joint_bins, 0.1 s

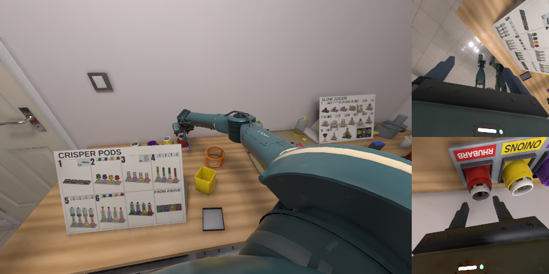R joints 75 36 -87 45 -118 46 -141, 715 -404 100, 57 -19 -80, 31 95 -1, 55. L joints 129 42 -111 89 117 -97 43, 473 236 385, 0 0 -100, 0 -100 0, 110. Torso joints 427. Base. Head -41 36. Camera 96 -57 571, 61 -53 -58, -66 -75 0

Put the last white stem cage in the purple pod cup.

131 142 127 148 123 140 145 139 128 128 128 128 128 128 128 255 128 128 128 128 128 128
